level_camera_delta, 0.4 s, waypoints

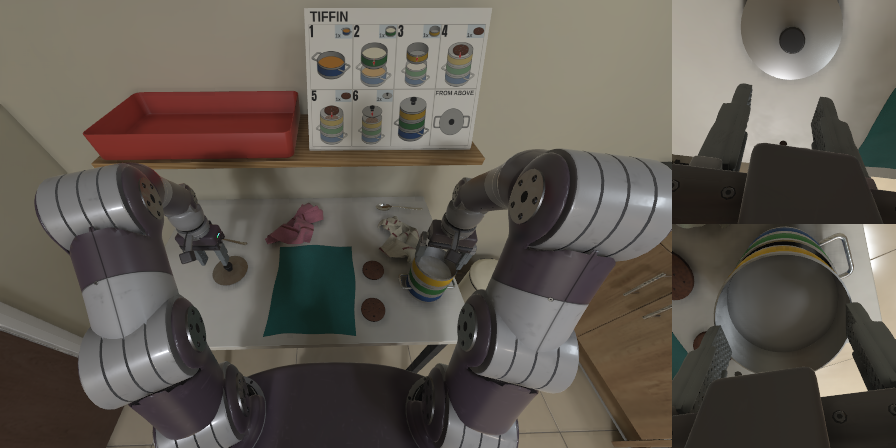R 269 552 371, -1 100 0, 98 1 -21, 94. L -343 593 398, 1 100 -1, 100 -1 0, 50. Base. Head 0 48. Camera 708, 0 74 67, 100 0 0

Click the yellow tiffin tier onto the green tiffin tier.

R500511499500500499501 L500500499 B500500500
